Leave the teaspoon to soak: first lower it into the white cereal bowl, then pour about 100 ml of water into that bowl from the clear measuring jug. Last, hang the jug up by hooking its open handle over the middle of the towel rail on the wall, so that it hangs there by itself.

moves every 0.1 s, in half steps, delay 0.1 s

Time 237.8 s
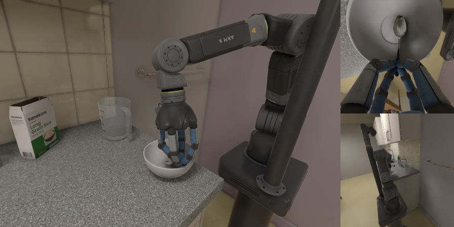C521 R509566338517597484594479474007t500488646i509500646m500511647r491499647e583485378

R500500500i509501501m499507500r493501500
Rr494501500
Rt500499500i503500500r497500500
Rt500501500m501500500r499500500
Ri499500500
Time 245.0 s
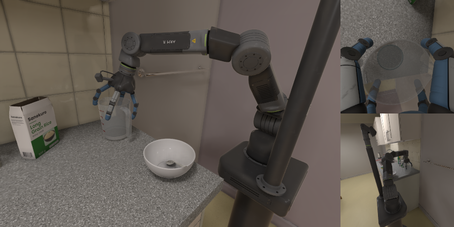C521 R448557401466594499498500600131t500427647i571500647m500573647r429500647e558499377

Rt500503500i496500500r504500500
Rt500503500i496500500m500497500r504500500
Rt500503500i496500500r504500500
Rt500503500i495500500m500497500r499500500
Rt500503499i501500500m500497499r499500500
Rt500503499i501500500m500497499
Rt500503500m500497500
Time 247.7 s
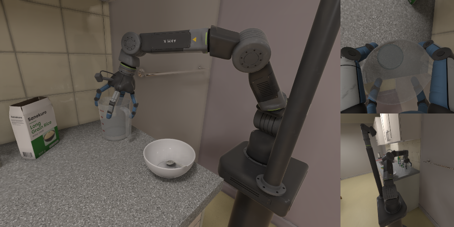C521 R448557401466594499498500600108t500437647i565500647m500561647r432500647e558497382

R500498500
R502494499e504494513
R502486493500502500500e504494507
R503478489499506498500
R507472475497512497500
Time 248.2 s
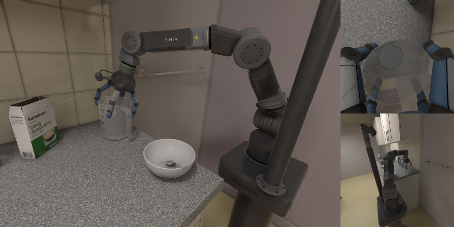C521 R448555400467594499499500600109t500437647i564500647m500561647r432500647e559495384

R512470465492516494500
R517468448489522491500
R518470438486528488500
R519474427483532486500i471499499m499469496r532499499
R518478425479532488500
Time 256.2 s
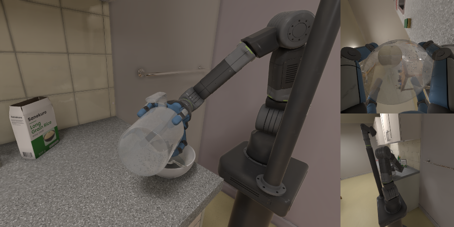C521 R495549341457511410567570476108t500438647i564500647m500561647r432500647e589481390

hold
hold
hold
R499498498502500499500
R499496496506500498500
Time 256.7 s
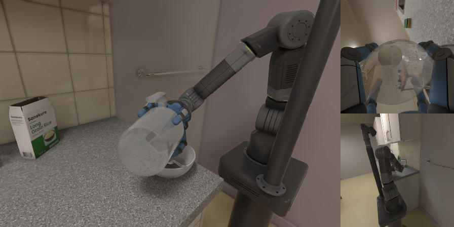C521 R494549341457511410567570477108t500438647i564500647m500561647r432500647e589481391

R498492494513500496500
R499488496519502494500
R500482506525504494500
R502476525529508493500
R503470549531514492500
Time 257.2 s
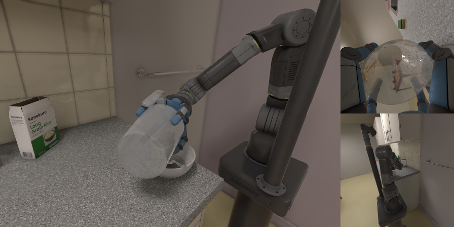C521 R494547342456528415570570487108t500438647i564500647m500561647r432500647e598478401

R505466574530518490500
R506464597529522491500
R506460611527526492500
R510460618525528492500
R512460618524528490500
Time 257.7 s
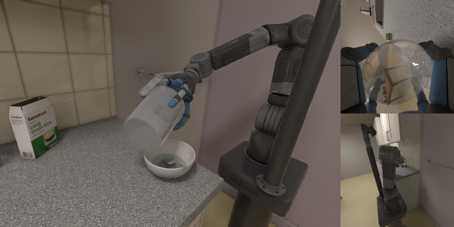C521 R495539365444549433573568489108t500438647i564501647m500561647r432500647e617480419

R514462617523528486500
R514464617522530485500
R516464617522530485500e541506478
R518466616520530485500e531502467
R520464615520530483500e519498448
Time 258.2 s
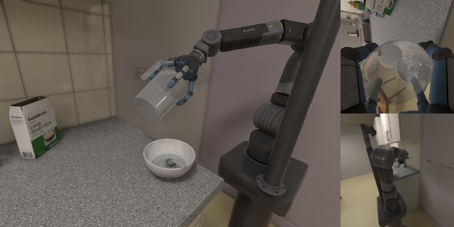C521 R499530394437565458576563483108t500438647i564501647m500561647r432500647e629482415

R522466615517532482500e505494431
R522468615517534480500e492492429
R524468614515534481500e481492435
R526470614515534481500e470492440
R526470609513534481500e465492448
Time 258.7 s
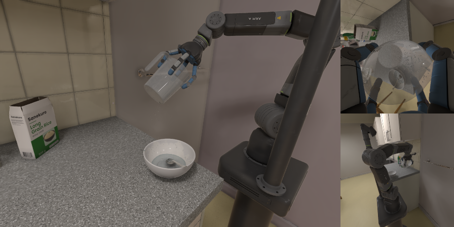C521 R504522422440578485578554470108t500438647i564501647m500561647r432500647e628481400

R525474597511532482500e463494463
R523478585508530485500e464494472
R522480577506528486500e462496472
R522482571507526487500e457496472
R521484567505526488500e455498472
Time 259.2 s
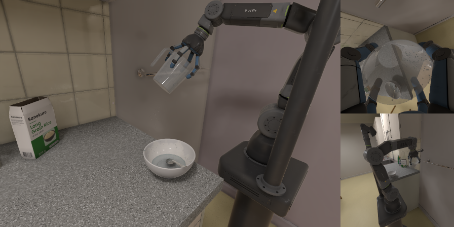C521 R510517443449586504576547454108t500438647i564501647m500561647r432500647e618479392

R522486562505524488500e455498477
R523486560505524488500e454500481
R523486558503524489500e453500484
R523488558503526489500e452502488
R525488559503526489500e453502490
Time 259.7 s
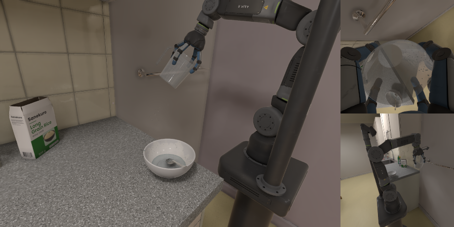C521 R515514457460590516570541441108t500438647i564501647m500561647r432500647e607479388

R528490556503528489500e452502494
R528490556501528489500e451504497
R531490557501530489500e449506499
R533492559501532489500e446506502
R537494557501534489500e446508507
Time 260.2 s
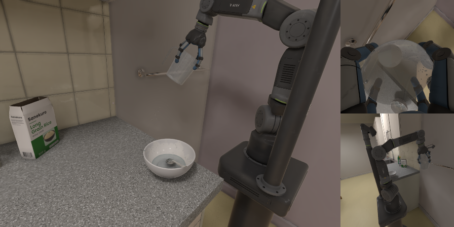C521 R523512470473593525558536427108t500438647i564501647m500561647r432500647e595480387

R542494558500538487500e445508511
R546496559498540488500e441512512
R549498556499542490500e435516512
R551502549497542490500e429520508
R553504542498542492500e425526507
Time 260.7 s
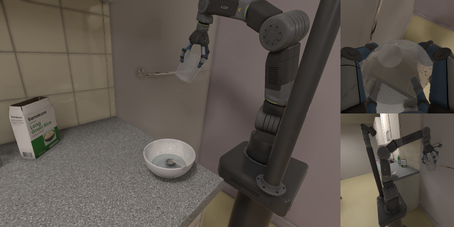C521 R534512483491595529534530411108t500438647i564501647m499561647r432500647e581483390

R553508536498542492500e425530507
R551510530498542494500e432530509
R547512523498538494500e440530511
R541510518497532497500e447528511
R531508511499524498500e455526510
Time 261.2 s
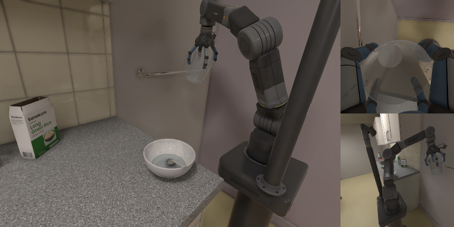C521 R545514490504596527506527404108t500438647i564501647m499561647r432500647e565490392

R523506507499518498500e466520506
R513504502e480514504
R507502502500504500500
hold
R500498500
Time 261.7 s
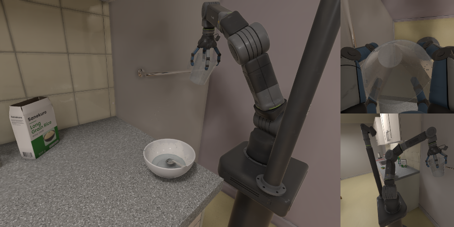C521 R549515491507596527498527404108t500438647i564501647m499561647r432500647e561493393

hold
hold
hold
hold
hold
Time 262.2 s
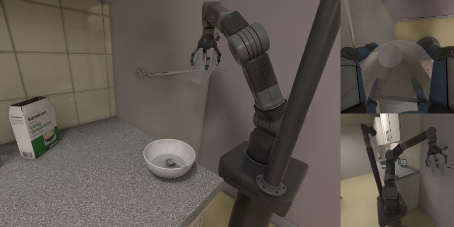C521 R549515491507596527498527404108t500438647i564501647m499561647r432500647e561493393

hold
hold
hold
Ri468499497r535500497
hold
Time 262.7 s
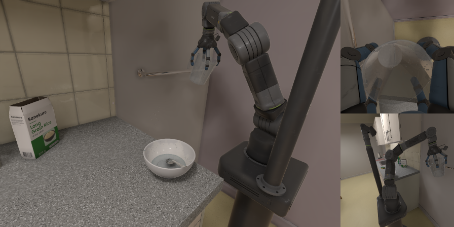C521 R549515491507596527498527404108t500438647i564500647m499561647r432500647e561493393

hold
hold
hold
hold
hold
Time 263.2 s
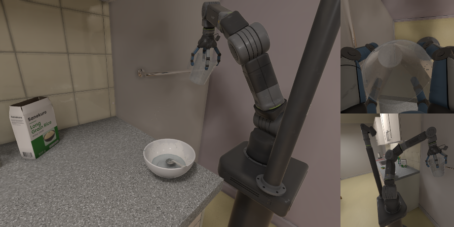C521 R549515491507596527498527404108t500438647i564500647m500561647r432500647e561493393

hold
hold
hold
hold
hold
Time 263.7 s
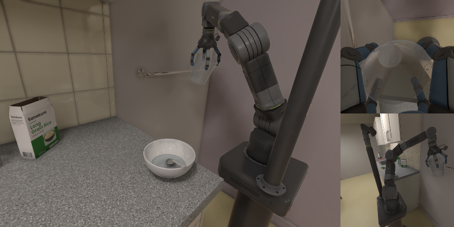C521 R549515491507596527498527404108t500437647i564500647m500561647r432500647e561493393

hold
hold
hold
hold
hold
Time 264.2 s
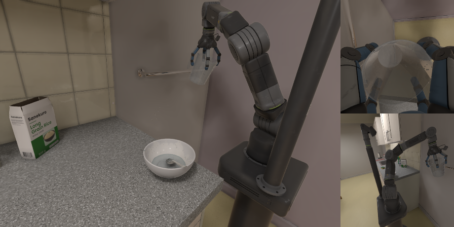C521 R549515491507596527498527404108t500437647i564500647m500561647r432500647e561493393

hold
hold
hold
hold
hold
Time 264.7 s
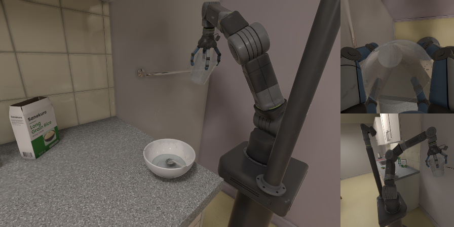C521 R549515491507596527498527404108t500437647i564500647m500561647r432500647e561493393

hold
hold
hold
hold
hold
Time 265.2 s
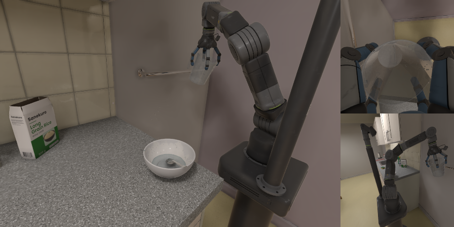C521 R549515491507596527498527404108t500437647i564500647m500561647r432500647e561493393

hold
hold
hold
hold
hold
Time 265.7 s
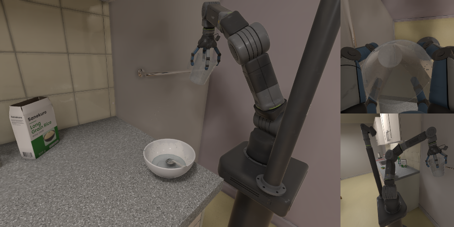C521 R549515491507596527498527404108t500438647i564500647m500561647r432500647e561493393

hold
hold
hold
hold
hold
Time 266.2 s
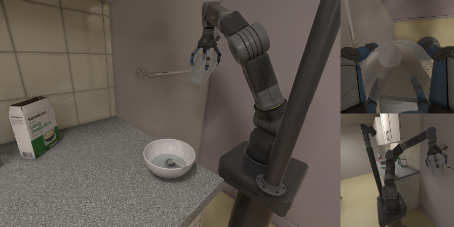C521 R549515491507596527498527404108t500438647i564500647m500561647r432500647e561493393

hold
hold
hold
hold
hold
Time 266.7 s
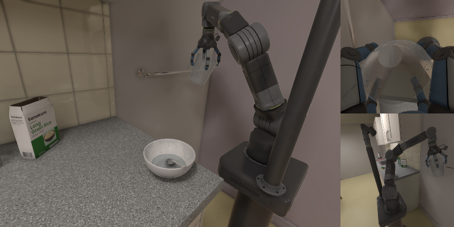C521 R549515491507596527498527404108t500437647i564500647m500561647r432500647e561493393

hold
hold
hold
hold
hold
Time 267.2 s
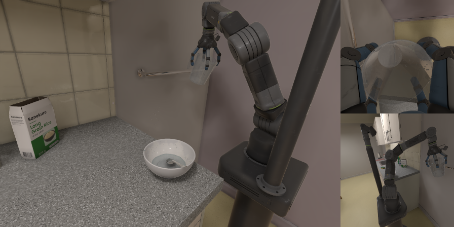C521 R549515491507596527498527404108t500438647i564500647m500561647r432500647e561493393

hold
hold
hold
hold
hold
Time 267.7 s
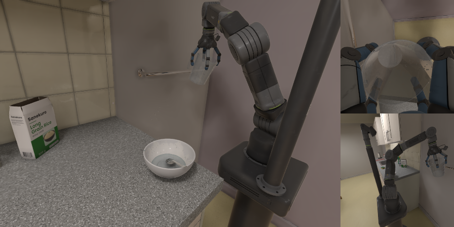C521 R549515491507596527498527404108t500438647i564500647m500561647r432500647e561493393

hold
hold
hold
hold
hold
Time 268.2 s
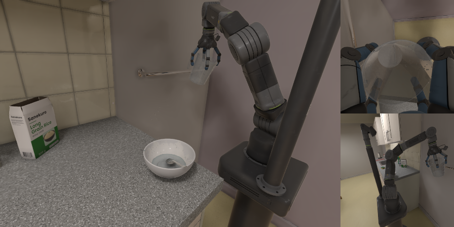C521 R549515491507596527498527404108t500438647i564500647m500561647r432500647e561493393

hold
hold
hold
hold
hold
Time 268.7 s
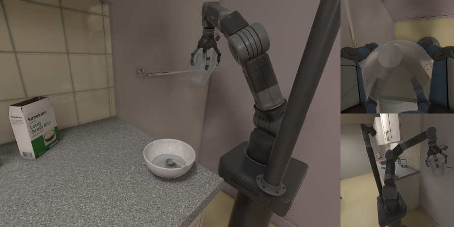C521 R549515491507596527498527404108t500438647i564500647m500561647r432500647e561493393

hold
hold
R497498503e494504506
R494498508e485508513
R486496517501500502500e478514522
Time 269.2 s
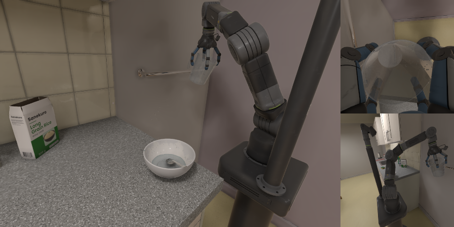C521 R548515492507596527498527404108t500438647i564500647m500561647r432500647e560493394

R481496525501500504500e482510529
R475498533502500506500
R474502538502500508500
R474510536505498509500
R476522531507498508500
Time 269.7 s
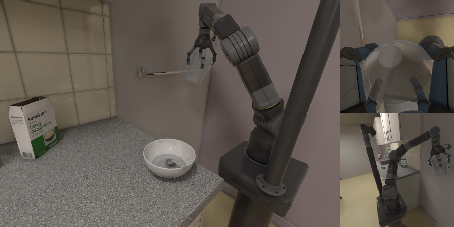C521 R543515499503596528497528404108t500437647i564500647m500561647r432500647e557495401

R480536523507500508500
R485546517509500508500
R485554513509500508500
R487558512509500508500
R488558514507500508500
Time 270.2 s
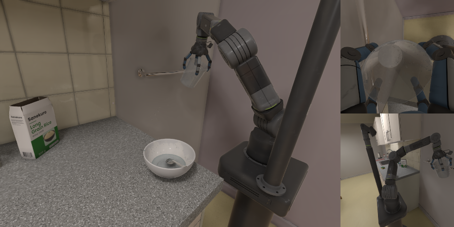C521 R538526504497594534496534406108t500438647i564500647m500561647r432500647e554497397

R485556513506500506500
R485550513506500506500
R485546513506500506500
R489540512506500506500
R488534510506500506500
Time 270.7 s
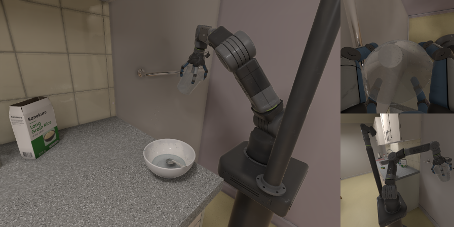C521 R535538507492592538494538408108t500438647i564500647m500561647r432500647e552499394

R490526509506500506500i468500497m499466495r535499497
R490522509506500505500
R492518507506500505500
R493514504
R495510504503500503500
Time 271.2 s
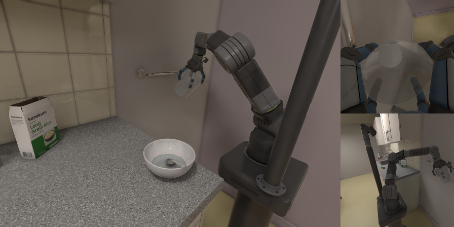C521 R533544509488590542492541409108t500438647i564501647m499561647r432500647e551500393

R499508503
hold
R500500500
hold
hold
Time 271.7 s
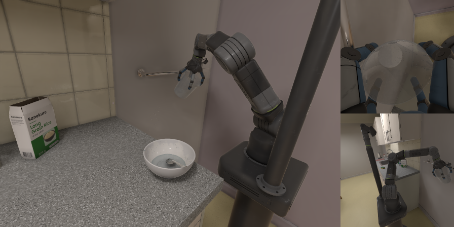C521 R533545509488590543492542410108t500438647i564501647m499561647r432500647e551501392

hold
hold
hold
hold
Rt500517499i476499499m500474497r527500499
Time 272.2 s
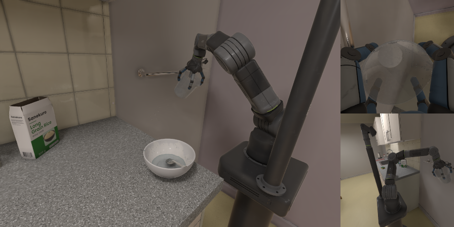C521 R533545509488590543492542410108t500438647i564501647m499561647r432500647e551501393

Rt500506500i492500501m500491500r509500501
Rt500499500i501500500m500501500r499500500
Rt500499500i501500500m500501500r499500500
Rt500498500i501500500m500501500r499500500
Rt500498500i502500500m500501500r498500500
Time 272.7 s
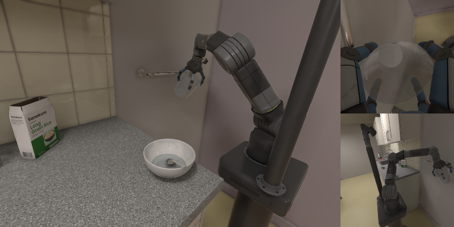C521 R533545509488590543492542410113t500435646i566501647m499564647r430500647e551501392

Rt500493500i505500500m500506500r494500500
Rt500488500i511499500m500514500r489500500
Rr491500500
Rm501507500r496500500
Rr502500500
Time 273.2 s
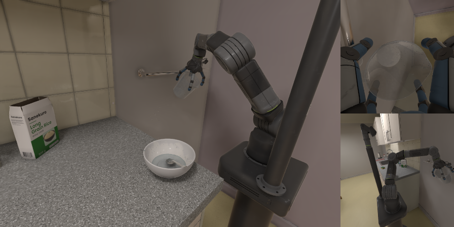C521 R533545509488589543492542410138t500423647i576500647m499577647r419500647e551501392

Rr504500500
hold
hold
hold
hold
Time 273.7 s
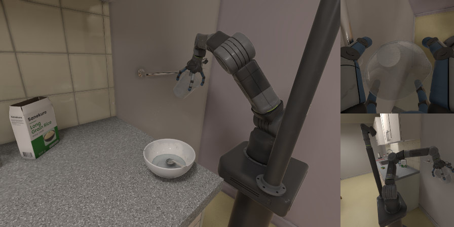C521 R533545509488589543492542410139t500423646i577500647m500577647r423500647e551501392

R499498498t500497500i504500500m500503500r496500499
R503492495t500494500i506500500m500506500r493500499
R506484492
R513474488i503500500
R515464483
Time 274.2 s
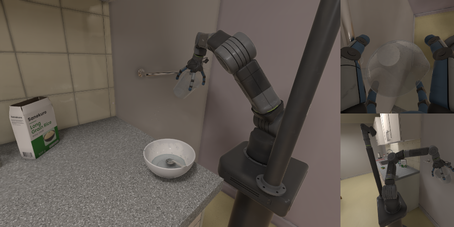C521 R534542508488590543492542410150t500417646i583500647m500584647r417500646e552500391

R520452477
R524444471
R530436468
R533432464
R531436467
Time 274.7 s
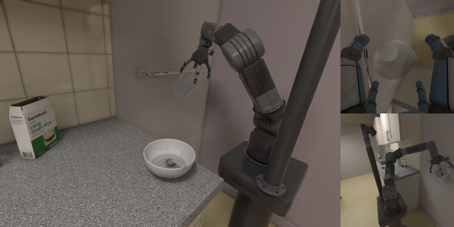C521 R540529501487589543492542410150t500417646i584500647m500584647r416500646e556497387

R529444472
R522458478
R516470484
hold
hold
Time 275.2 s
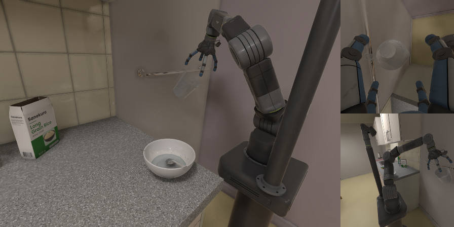C521 R544519496487589543492542410150t500417646i584500647m500584647r416500646e559496384

R500500500
hold
hold
hold
hold
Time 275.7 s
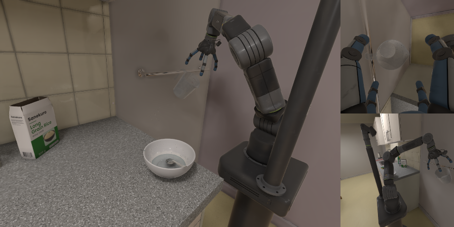C521 R544519496488589543492542410150t500417646i584500647m500584647r416500646e559496384

hold
hold
hold
hold
hold
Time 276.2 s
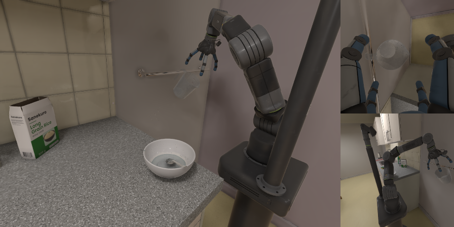C521 R544519496488589543492542410150t500417646i584500647m500584647r416500646e559496384

hold
hold
hold
hold
hold
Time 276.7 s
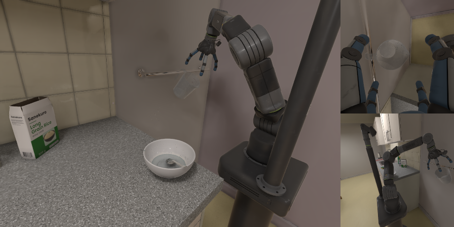C521 R544519496488589543492542410150t500417646i584500647m500584647r416500646e559496384

hold
hold
hold
hold
hold
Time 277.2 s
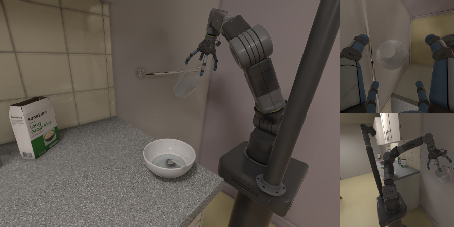C521 R544519496488589543492542410150t500417646i584500647m500584647r416500646e559496384

hold
hold
hold
hold
hold
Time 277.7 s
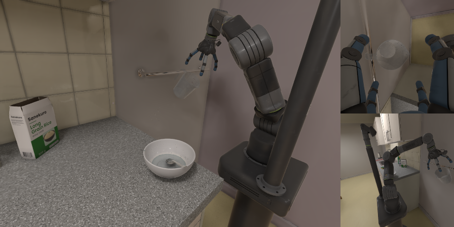C521 R544519496488589543492542410150t500417646i584500647m500584647r416500646e559496384

hold
hold
hold
hold
hold
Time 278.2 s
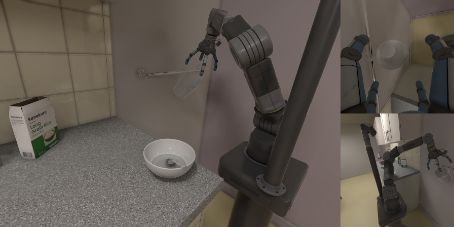C521 R544519496488589543492542410150t500417646i584500647m500584647r416500646e559496384

hold
hold
hold
hold
hold
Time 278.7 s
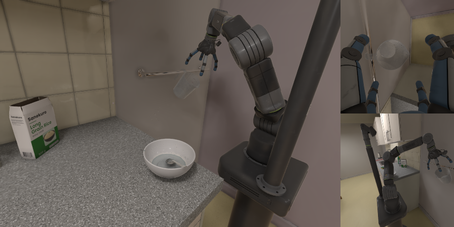C521 R544519496488589543492542410150t500417646i584500647m500584647r416500646e559496384

done
